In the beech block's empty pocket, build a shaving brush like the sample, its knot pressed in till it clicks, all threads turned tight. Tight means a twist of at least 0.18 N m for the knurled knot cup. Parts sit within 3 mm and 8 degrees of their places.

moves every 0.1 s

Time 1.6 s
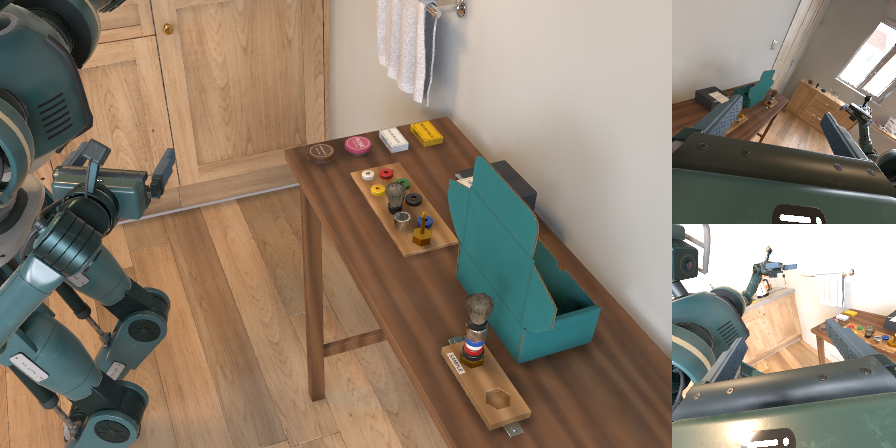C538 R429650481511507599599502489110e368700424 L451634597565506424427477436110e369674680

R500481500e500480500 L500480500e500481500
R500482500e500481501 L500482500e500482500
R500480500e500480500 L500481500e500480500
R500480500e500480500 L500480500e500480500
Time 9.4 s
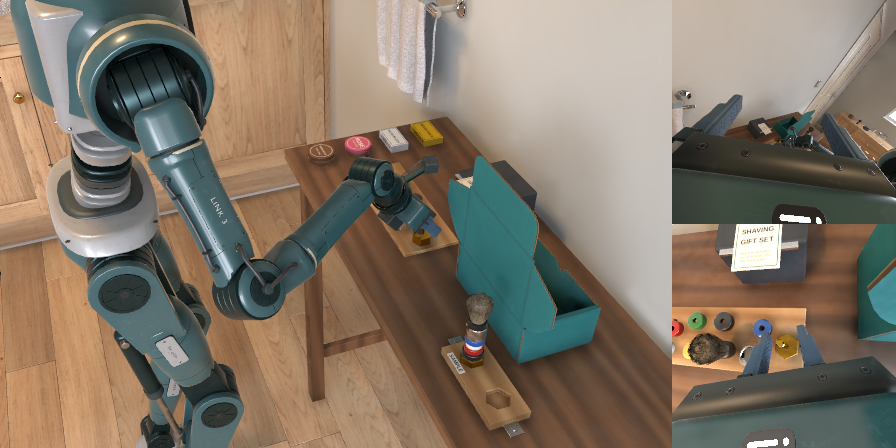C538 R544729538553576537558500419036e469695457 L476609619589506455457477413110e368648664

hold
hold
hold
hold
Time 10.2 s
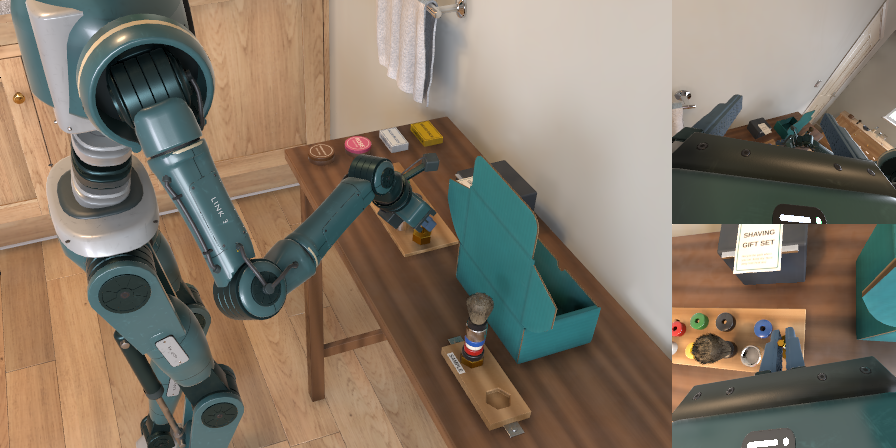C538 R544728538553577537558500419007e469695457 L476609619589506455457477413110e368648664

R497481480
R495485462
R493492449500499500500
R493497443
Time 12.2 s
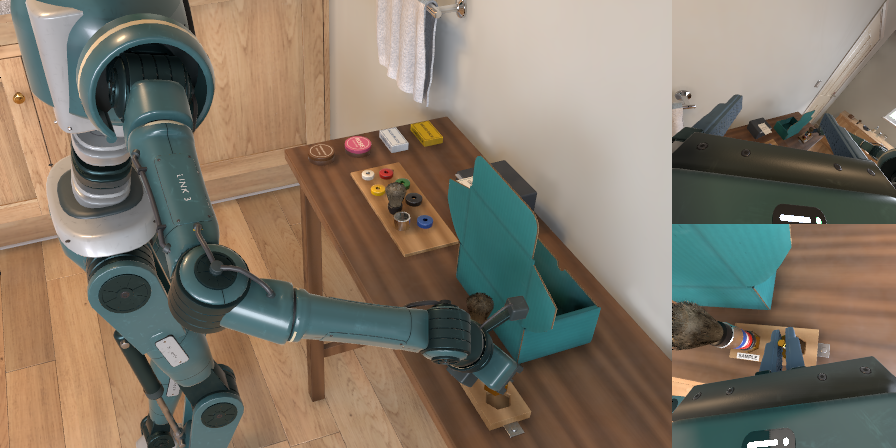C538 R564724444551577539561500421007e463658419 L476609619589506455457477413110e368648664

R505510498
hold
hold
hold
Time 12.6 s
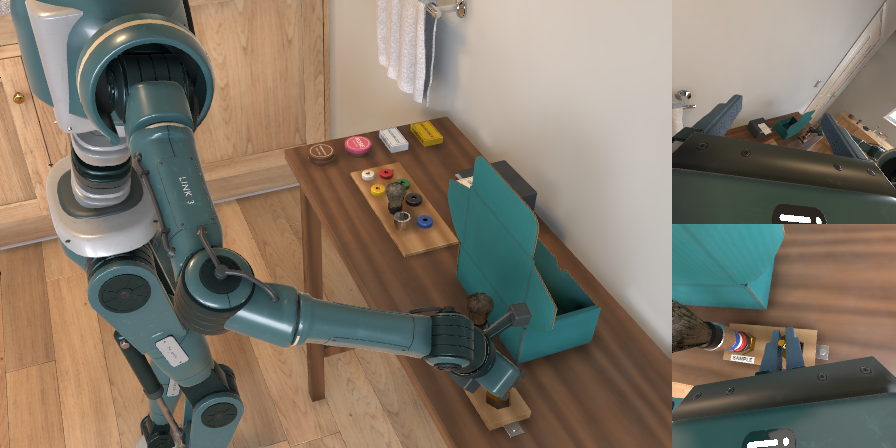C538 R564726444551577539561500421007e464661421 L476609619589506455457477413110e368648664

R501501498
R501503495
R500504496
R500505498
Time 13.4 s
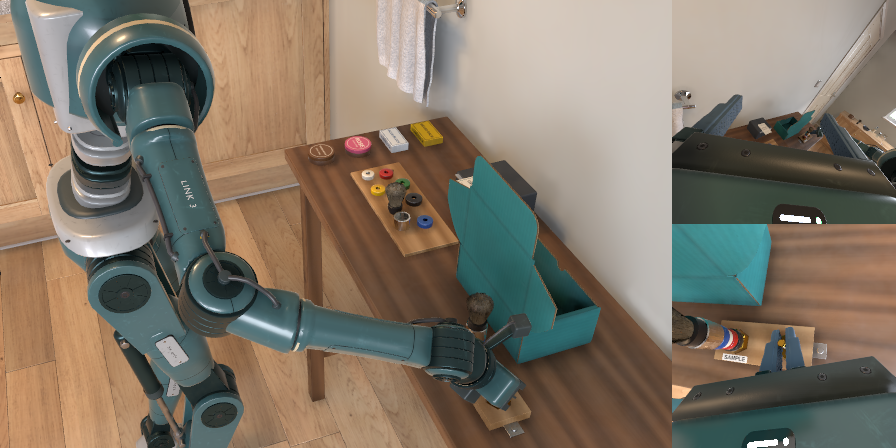C538 R565730443551577539561500421007e465664422 L476609619589506455457477413110e368648664

hold
hold
hold
R500500500
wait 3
R500500500500500500519
hold
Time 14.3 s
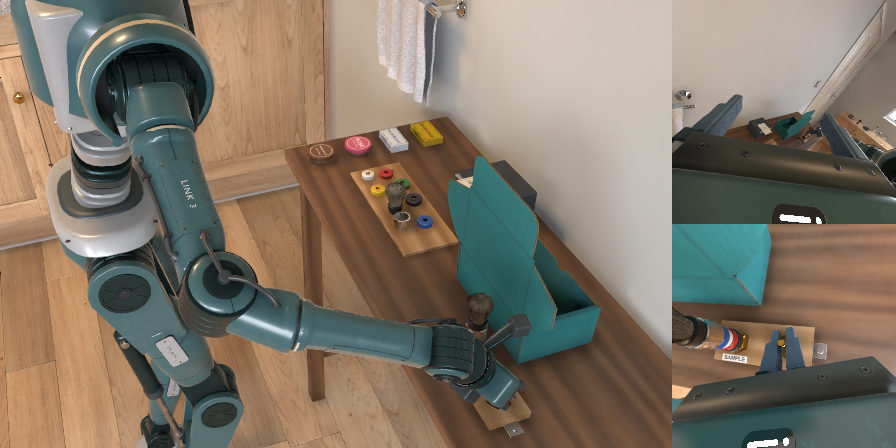C538 R565730443551577539561500421011e465664422 L476609619589506455457477413110e368648664

hold
hold
R498500498
R493498495
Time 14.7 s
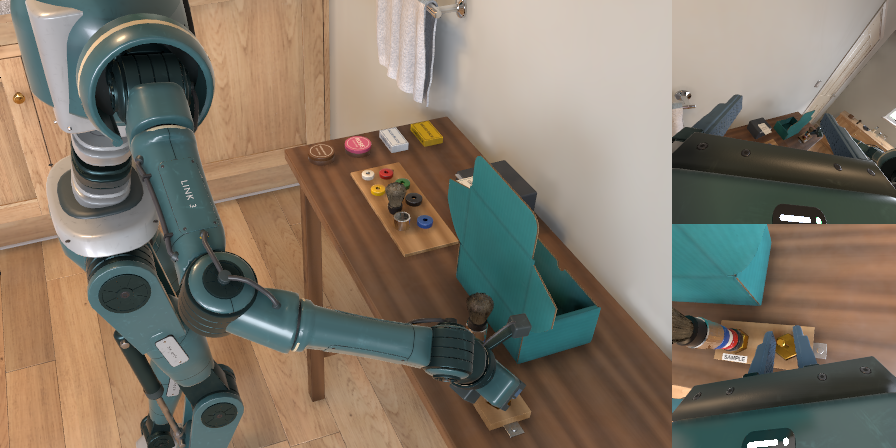C538 R564730442551577539561500421026e465663422 L476609619589506455457477413110e368648664

R484494491
R473488488e472493487
R466484490500499500520e463495487
R463483507499498501500e463489487
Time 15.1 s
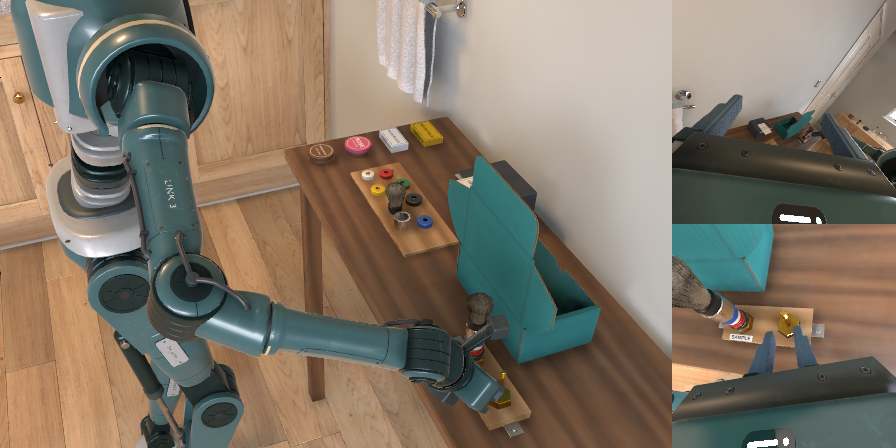C538 R554726439551577539561500421027e454660417 L476609619589506455457477413110e368648664

R464484527497497502500e471483488
R465485541497496503500e476485491
R467487544497496503500e478498497
R470487545497496503500e481509502
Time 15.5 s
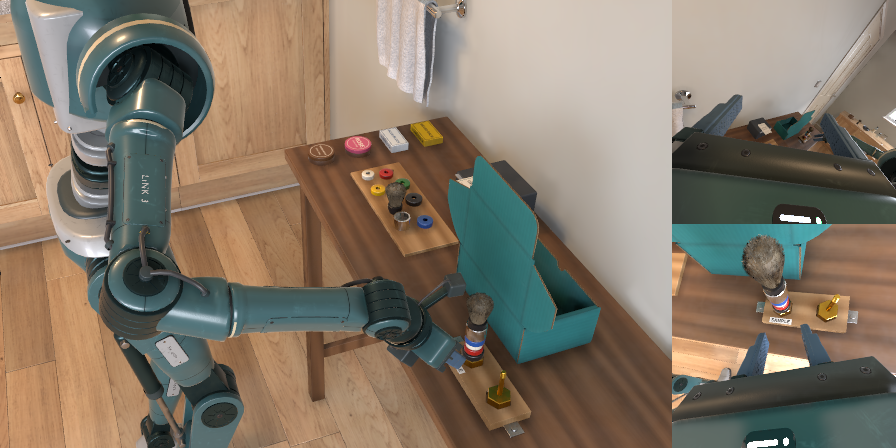C538 R542720450547579539564499423046e444656414 L476609619589506455457477413110e368648664

R473487546497496503500e488512504
R478486549497496503500
R483487552498496503500
R490487554498496503500
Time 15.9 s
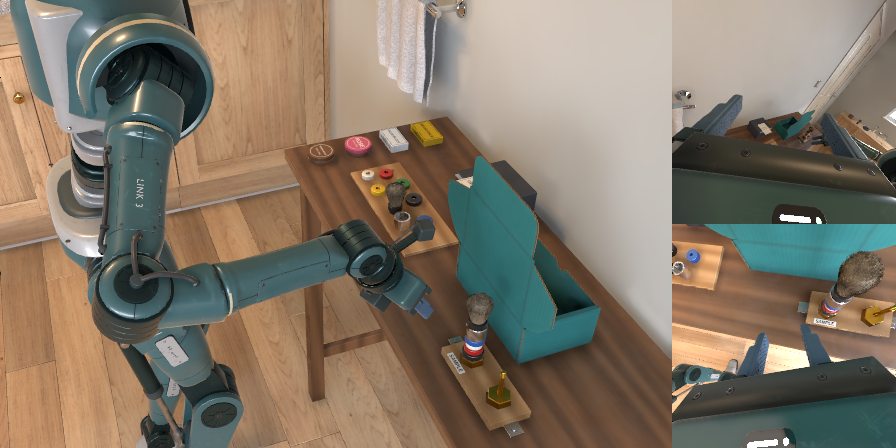C538 R531714473542583537569498427046e443658414 L476609619589506455457477413110e368648664

R495488553498496503500
R499490542498497502500
R500493530499497502500
R501495525499498502500
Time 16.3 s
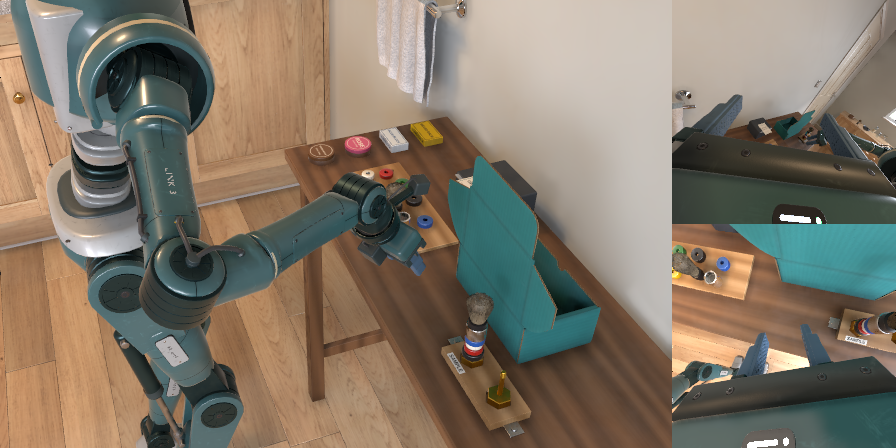C538 R529710490538585536572498431046e458651415 L476609619589506455457477413110e368648664

R502495524499498502500
R503494524
R503493527499498502500
R503492533499497502500
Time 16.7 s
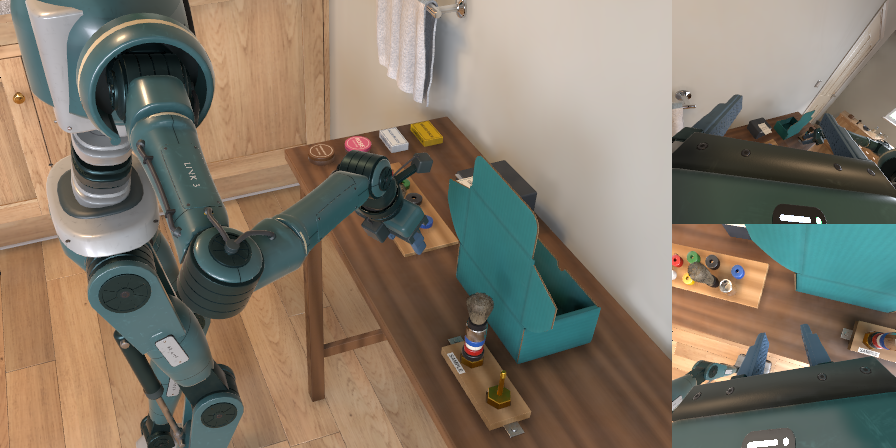C538 R530707501535587536574498432046e468653419 L476609619589506455457477413110e368648664

R504491538498497502500
R505490544498497502500
R506488550498496502500
R506488554498496502500
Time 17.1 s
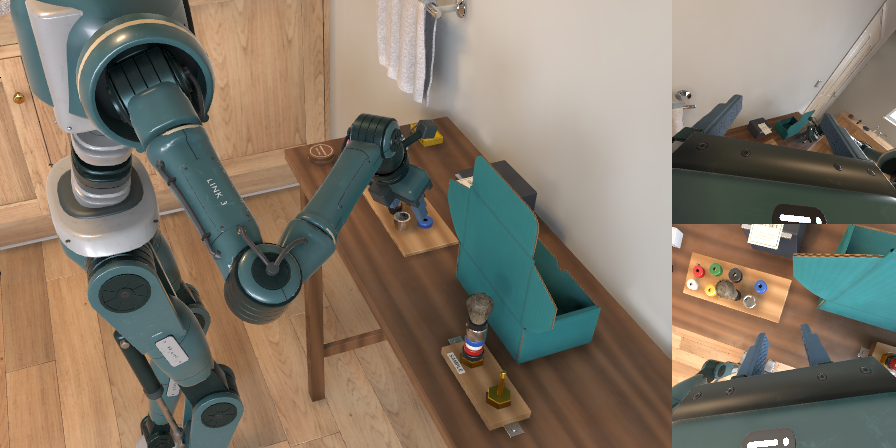C538 R532703518530589534577499436046e479671435 L476609619589506455457477413110e368648664

R506490555498496503500
R506496554497496503500
R507505553497496502500
R506516551498496502500
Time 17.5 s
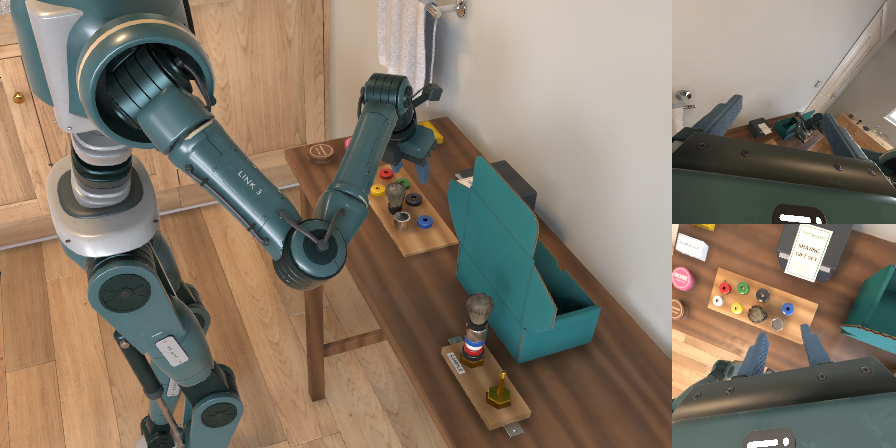C538 R535701541525591532580499441046e492678459 L476609619589506455457477413110e368648664

R506526547498496503500e509512547
R506535541498496503500
R506541535498497502500
R506544530499498502500
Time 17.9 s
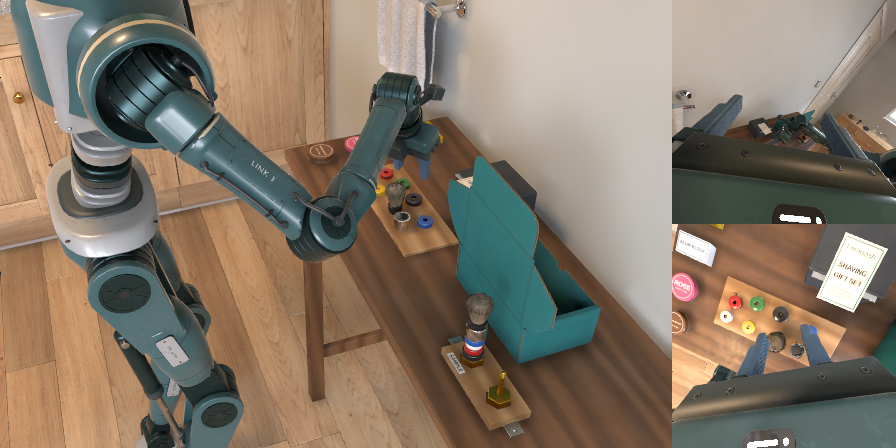C538 R537714559520593529584499445046e494682476 L476609619589506455457477413110e368648664

R505541523499498501500
R503532513
R502521505
R501510501
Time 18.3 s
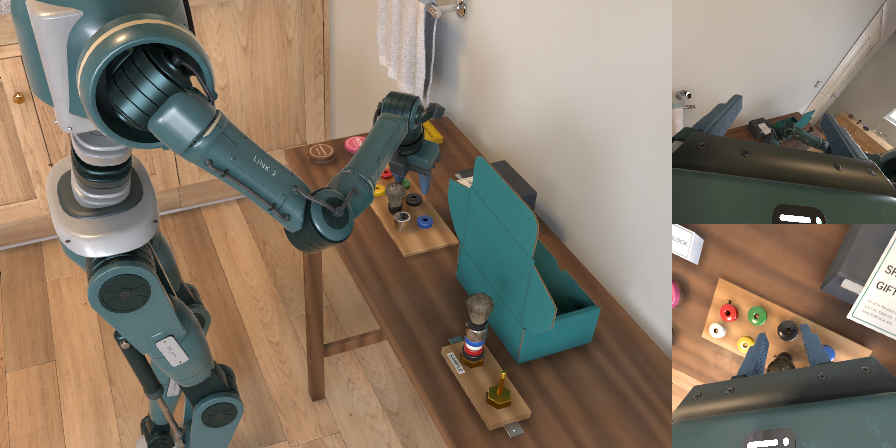C538 R539727565518594528585499447046e493684483 L476609619589506455457477413110e368648664

R500503500
hold
hold
R502507499
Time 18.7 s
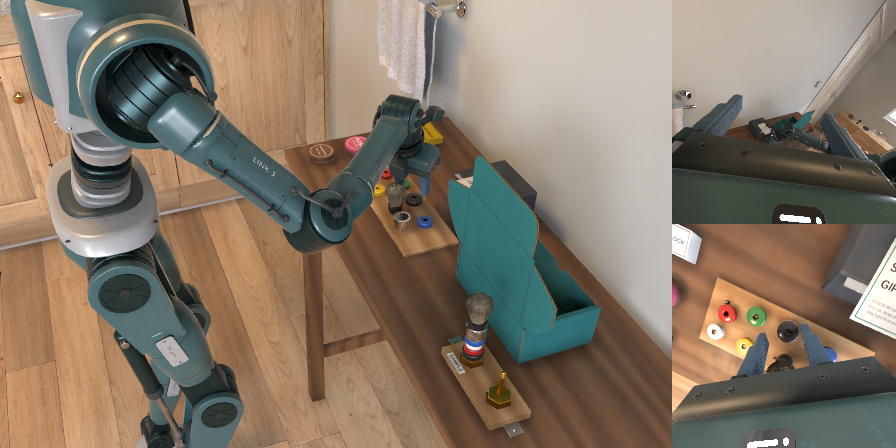C538 R539729566519594529585499447046e493684483 L476609619589506455457477413110e368648664

R504515500
R504519501
R503516502
R502510502
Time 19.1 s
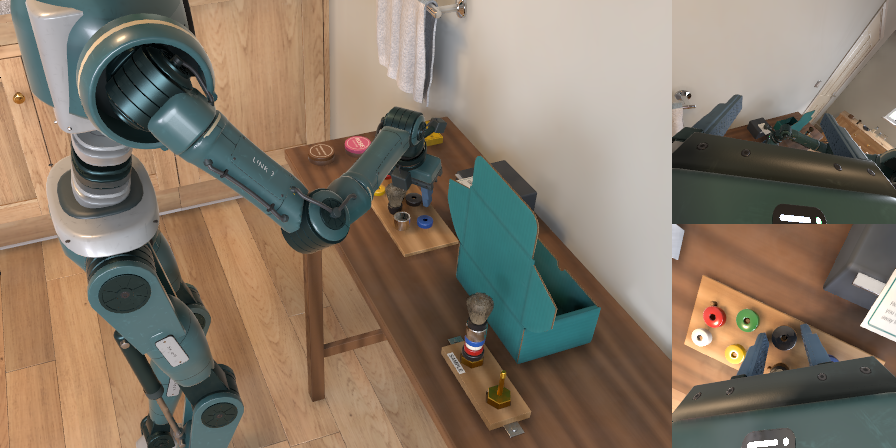C538 R540735566519594529585499447046e492685484 L476609619589506455457477413110e368648664

hold
hold
R500501500500500501460
R500501500500500501460
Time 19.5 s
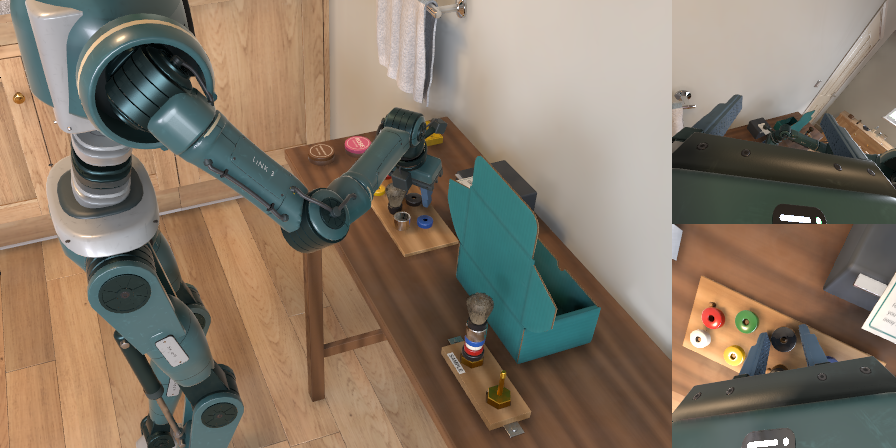C538 R541735566519594529585499447037e492685485 L476609619589506455457477413110e368648664

R499501500501500501460
R499501500501500500466
R499500500
R500493500
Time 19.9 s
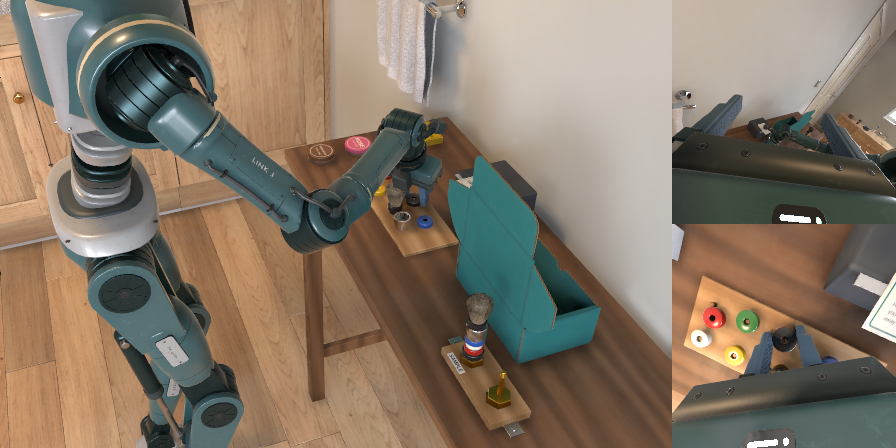C538 R540735566518594529585500447033e492686485 L476609619589506455457477413110e368648664

R500483499
R501467497
R499456491e507491492
R498455477499501500500e505492480
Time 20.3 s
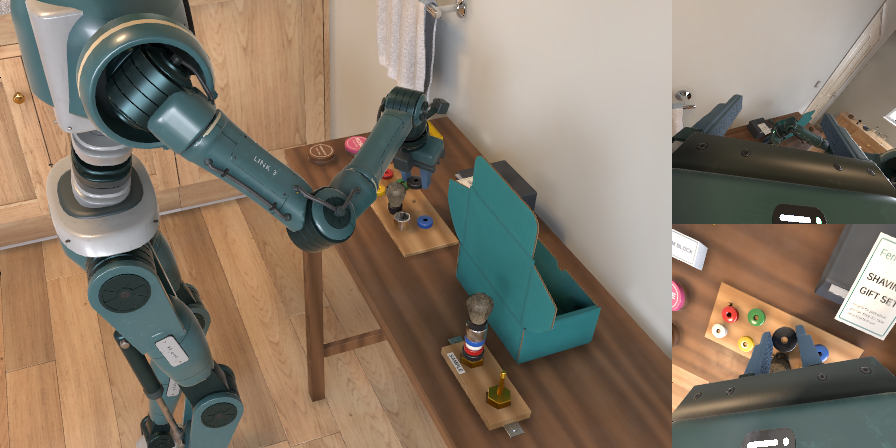C538 R540721564519594530585500447033e494683482 L476609619589506455457477413110e368648664

R497462462499502500500
R496470452500503500500
R496474449500503500500
R495479447499503500500
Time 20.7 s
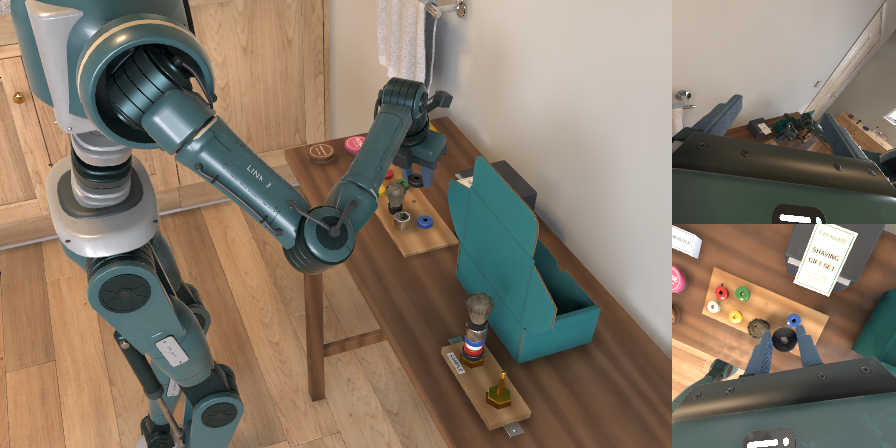C538 R538709544520594529582500443033e494680467 L476609619589506455457477413110e368648664

R496482446499503500500
R497488444500503501500
R499493443500503501500
R500497443500503500500
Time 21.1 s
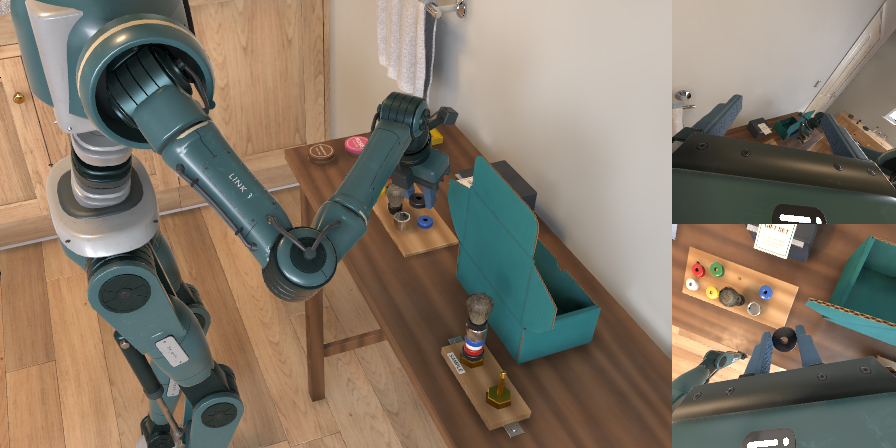C538 R537704521521594528580500440033e488673446 L476609619589506455457477413110e368648664

R501500444499503500500
R501503443499503500500e474474458
R501505444500503500500
R501506443500503500500
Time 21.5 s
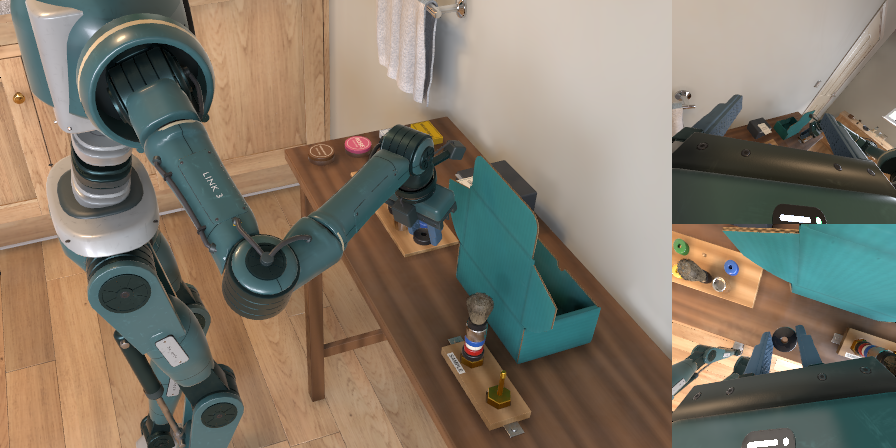C538 R538706498522594527577500436033e477662428 L476609619589506455457477413110e368648664

R502506445500503500500
R502505452499503500500
R501504460
R501505465500502501500e505422494
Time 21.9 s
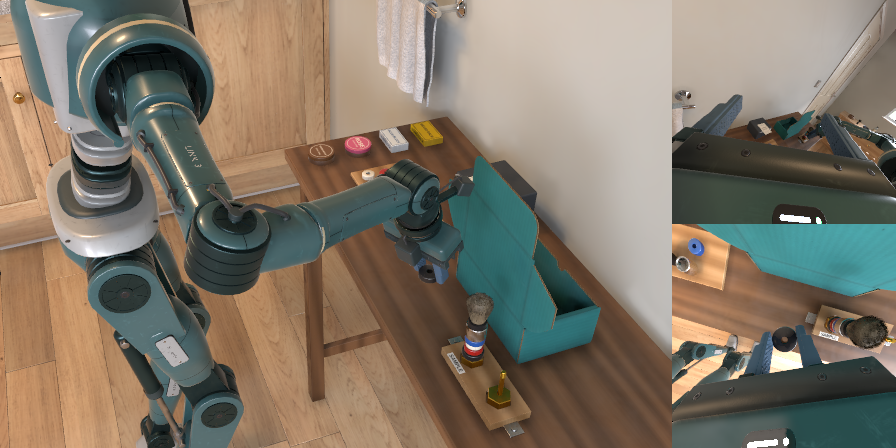C538 R538708478523594525575500434033e470641417 L476609619589506455457477413110e368648664

R502506461500502501500e511420505
R507506451500503500500
R514506445500504499500
R521507447501504499500
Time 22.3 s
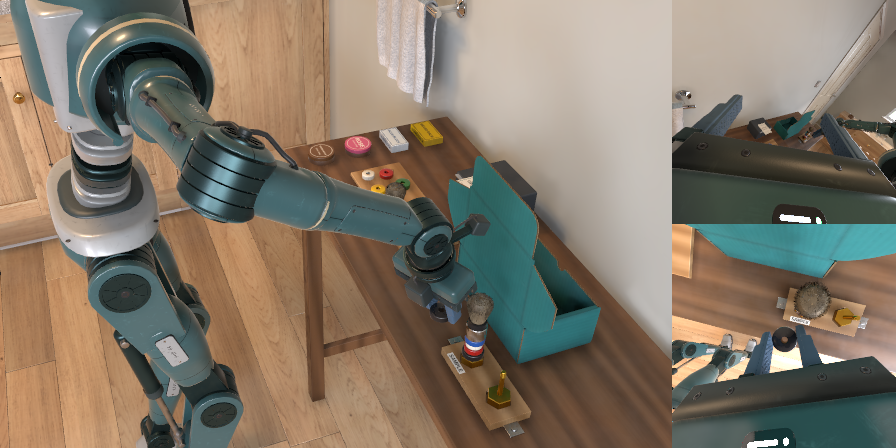C538 R541710460524594524572500431033e472617418 L476609619589506455457477413110e368648664

R532508456
R541508464500502500500
R542508470499503500500
R538510476499504500500
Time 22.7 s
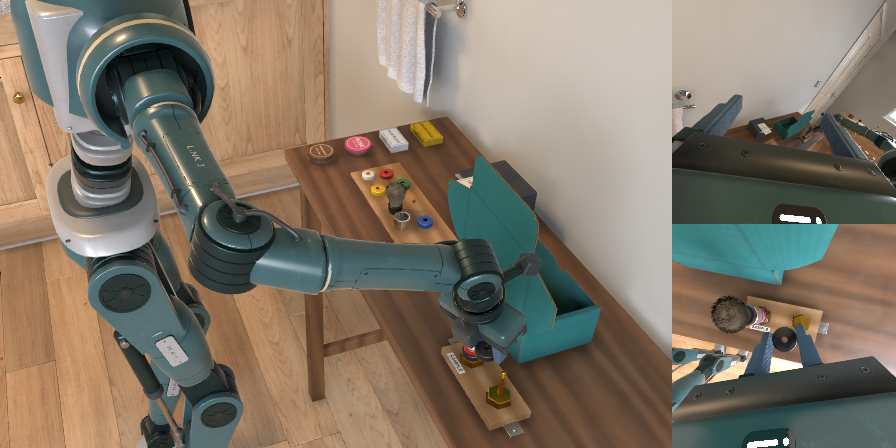C538 R558713443525594524569501428033e471641418 L476609619589506455457477413110e368648664

R526512488
R513514496
R504510499
hold
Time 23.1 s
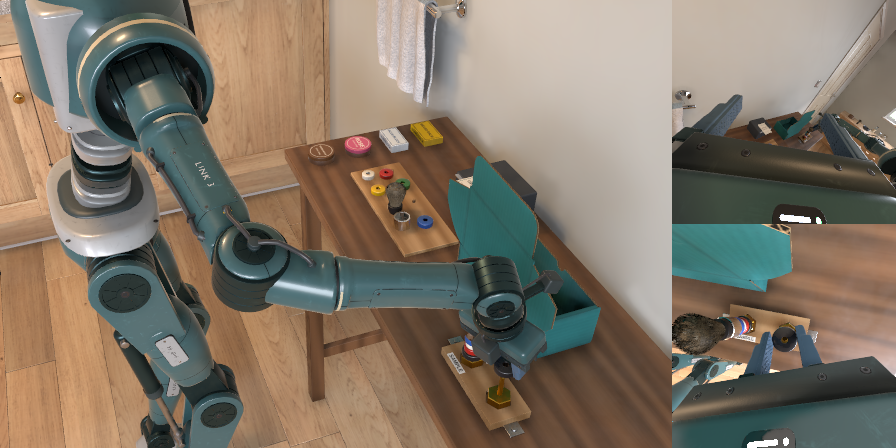C538 R563718441525594523568500427033e475653423 L476609619589506455457477413110e368648664

hold
hold
R499500500
hold
R499502500
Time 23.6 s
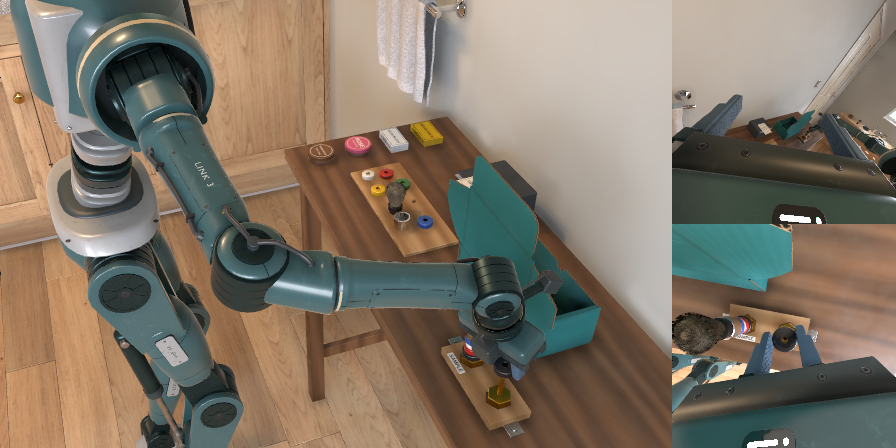C538 R563718441525594523568500427033e475653423 L476609619589506455457477413110e368648664

R500504500
R500506500
R500506500
hold
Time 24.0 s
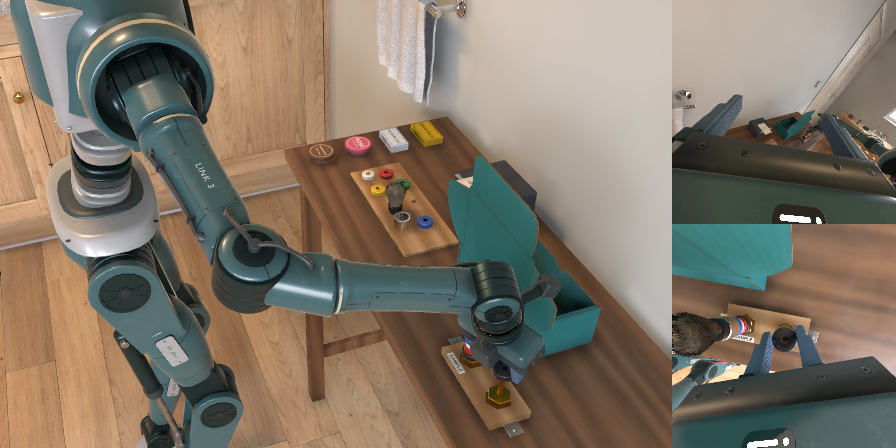C538 R563720441525594523568500427033e475654423 L476609619589506455457477413110e368648664

R500502500
hold
hold
R500505500
R500511500
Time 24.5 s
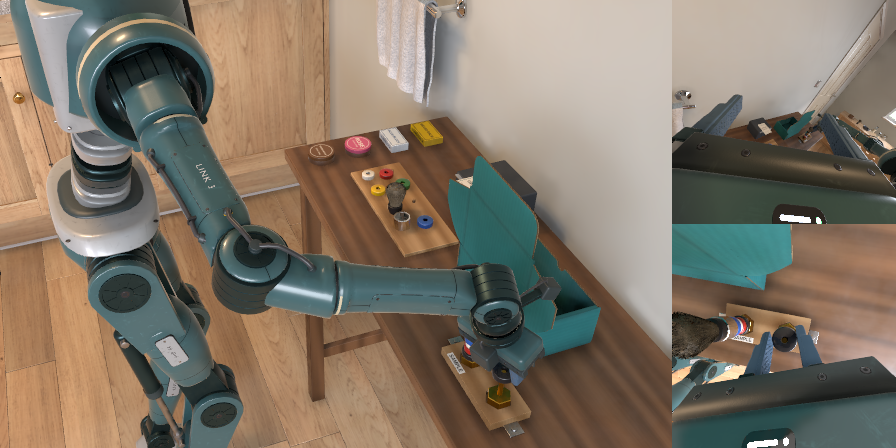C538 R563722441525594523568500427033e475655424 L476609619589506455457477413110e368648664

R499520500
R500524499
R500522500
R500515500
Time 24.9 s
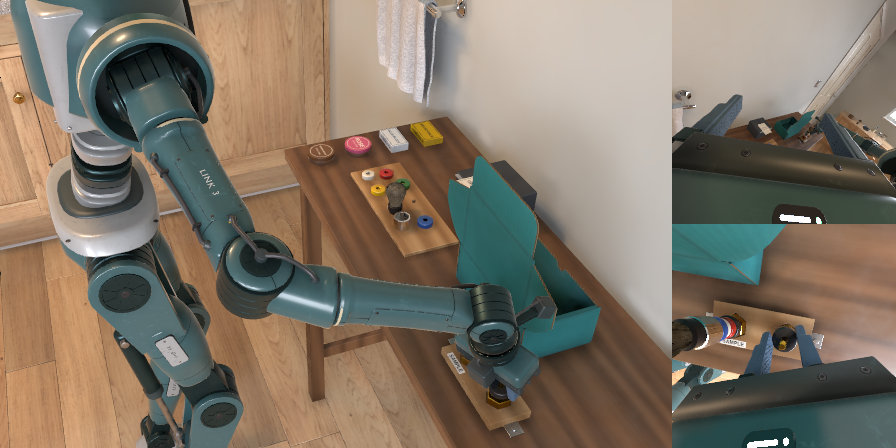C538 R563730441525594523568500427033e476660426 L476609619589506455457477413110e368648664

R500508500
R500503500500501500511
hold
R500501500500500500500
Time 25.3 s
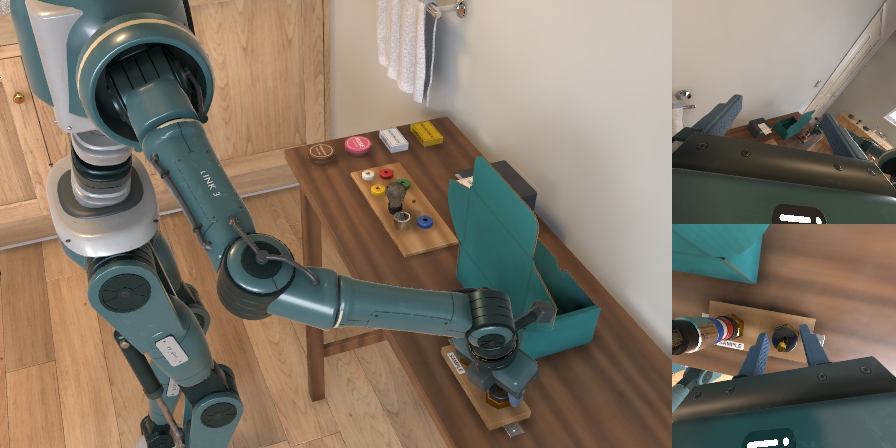C538 R563732441525594523568500426044e476661427 L476609619589506455457477413110e368648664

hold
R499499499
R495494496
R492490493
R494492495e496485491
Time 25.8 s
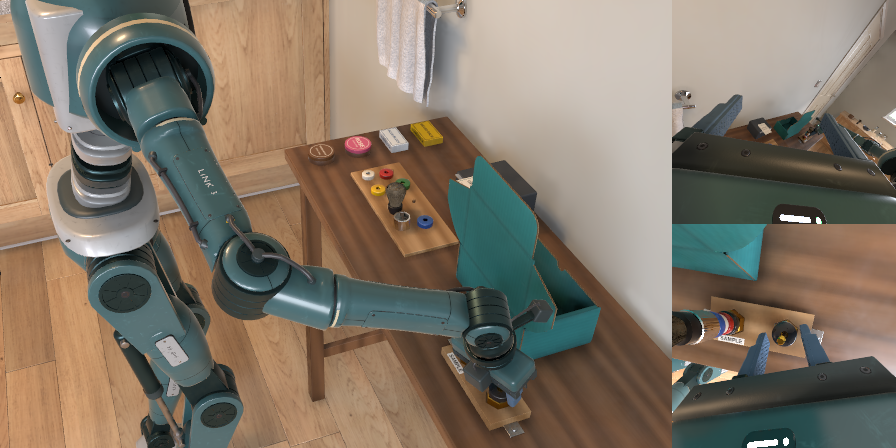C538 R561730440525594523568500427044e474658425 L476609619589506455457477413110e368648664

Re501484494
Re505485497
Re505486498
R500500501e506488499
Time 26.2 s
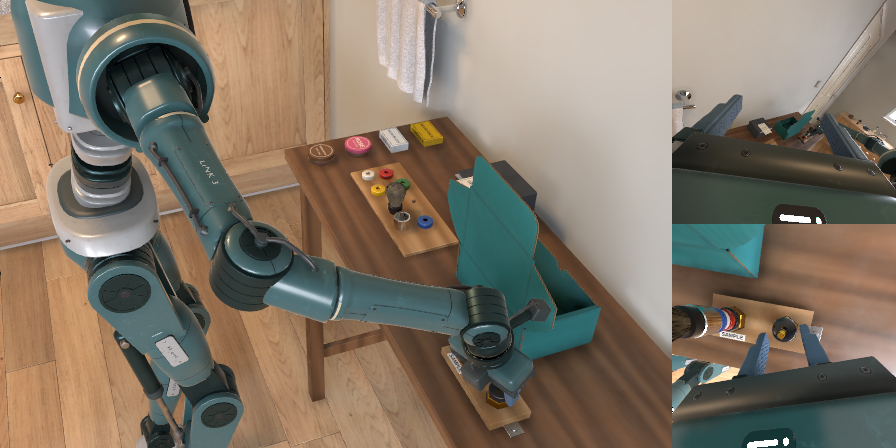C538 R561729439525594523568500427044e476652423 L476609619589506455457477413110e368648664

Re505488499
Re504488499
Re505491500
Re504492500
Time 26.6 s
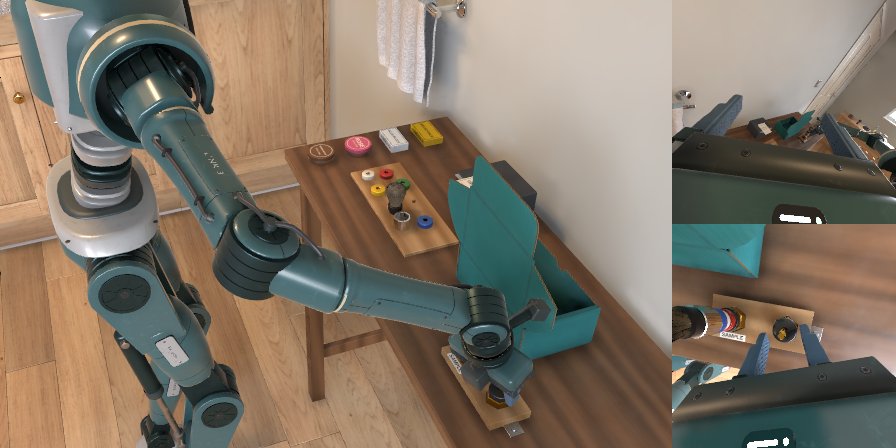C538 R560729439525594523568500427044e478648423 L476609619589506455457477413110e368648664

Re503491500
hold
R492494502501499500497
R476484504
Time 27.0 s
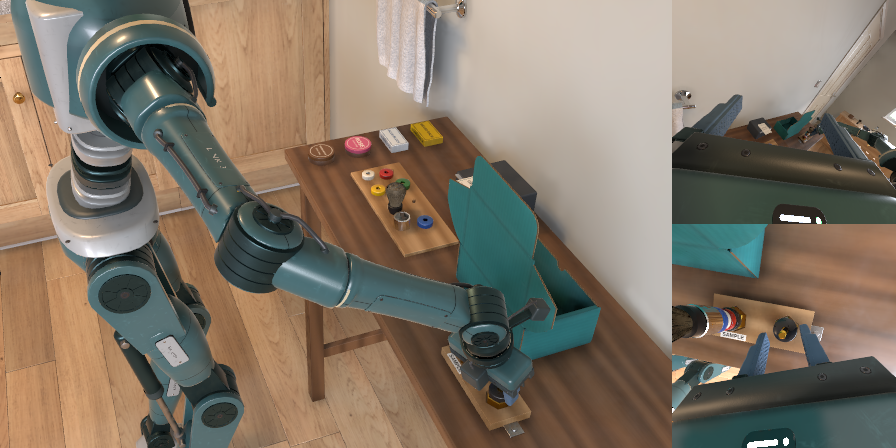C538 R559728439525594524568500427041e478644422 L476609619589506455457477413110e368648664

R465478512501498499500
R460480526502497498500
R464486539503496497500
R471490548504495497500
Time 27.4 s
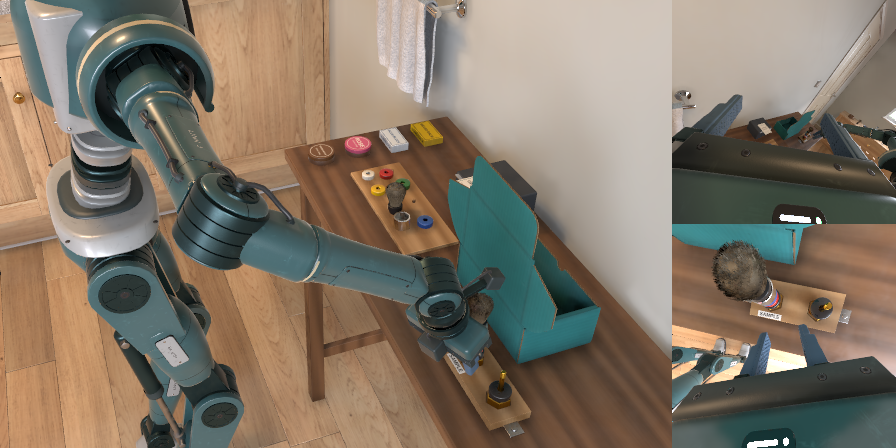C538 R545721449527592527571500429041e469629416 L476609619589506455457477413110e368648664

R480493553504495498500
R486496556504496498500
R490497557503496498500
R492498557503496498500
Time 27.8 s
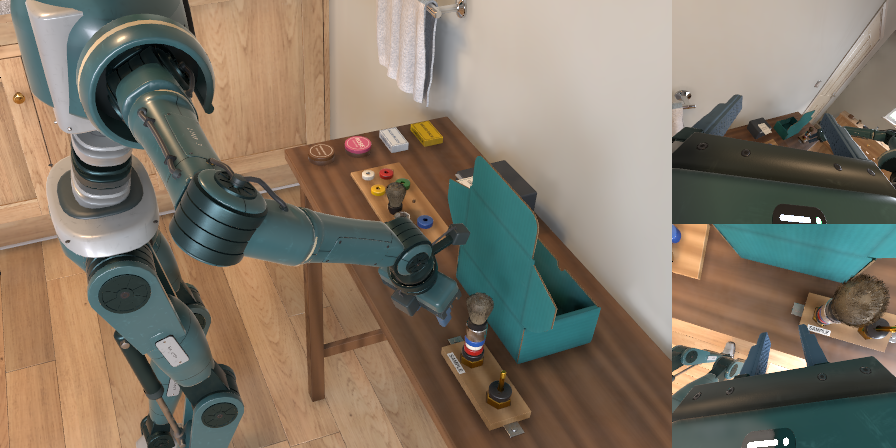C538 R538719471528590533575501434041e470630416 L476609619589506455457477413110e368648664

R494498557504496497500
R495498557504496497500
R495498557503496497500e518526513
R495498557503496497500
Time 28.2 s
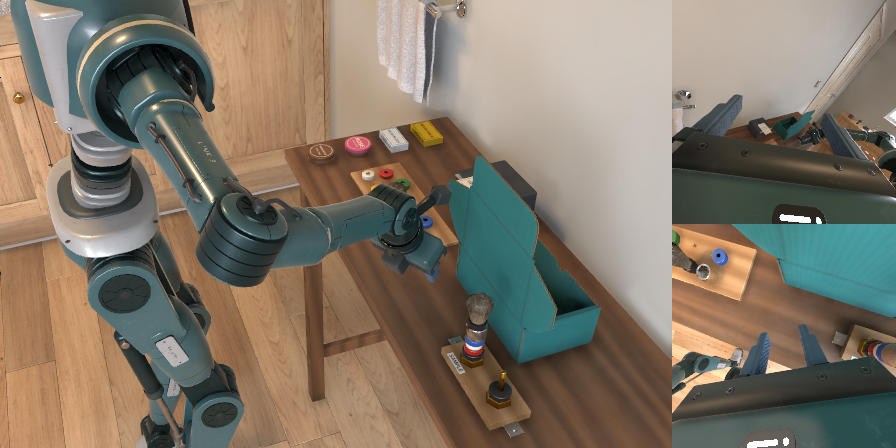C538 R536718495530587539579500439041e475641420 L476609619589506455457477413110e368648664

R495498557504496497500
R494499557504496498500
R494498557504496498500
R495498557503496497500
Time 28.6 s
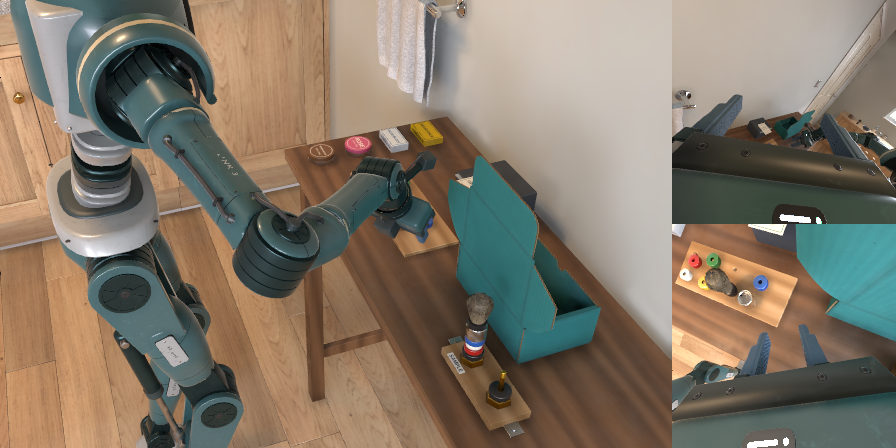C538 R533717519530584545583501444041e484653429 L476609619589506455457477413110e368648664

R495498557503496497500
R495499556
R494499555
R494499556e521522546
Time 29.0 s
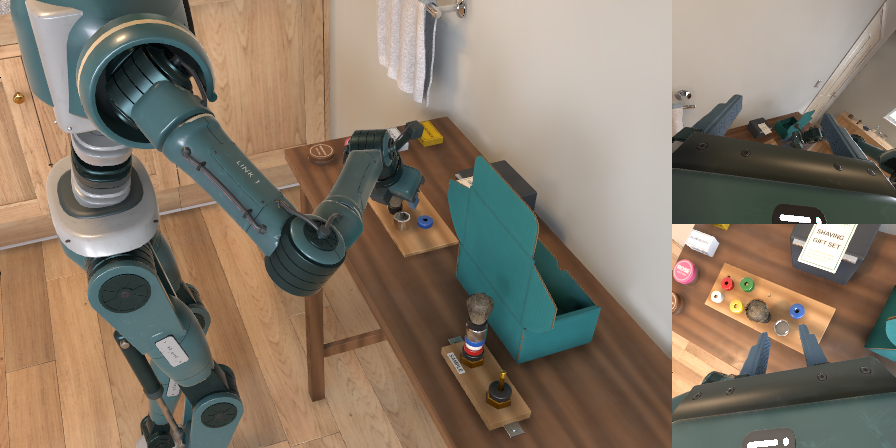C538 R531716543531582549585500447041e491667444 L476609619589506455457477413110e368648664

R494499557e521516549
R495500556e517514551
R494502556500500501500
R493505555
